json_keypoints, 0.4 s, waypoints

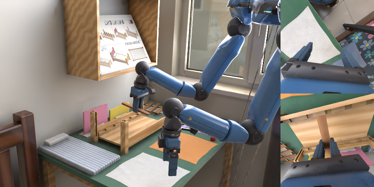R 563 -266 875, 10 -9 -99, 67 74 0, 21. L 486 219 831, 0 0 -100, 0 100 0, 94. Base. Camera 706 1154 1399, -11 -95 -29, -99 10 2
{"right": {"points": [551.2, -254.9, 994.4, 549.0, -280.8, 875.4, 576.9, -250.2, 875.4]}, "left": {"points": [486.1, 218.7, 950.9, 486.1, 275.8, 831.0, 486.1, 161.8, 830.9]}, "base": [0.0, 0.0, 0.000]}

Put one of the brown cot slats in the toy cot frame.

{"right": {"points": [652.0, -162.4, 957.6, 639.6, -176.8, 837.6, 665.4, -147.9, 837.7]}, "left": {"points": [486.1, 218.8, 950.8, 486.1, 275.8, 830.8, 486.1, 161.8, 830.8]}}
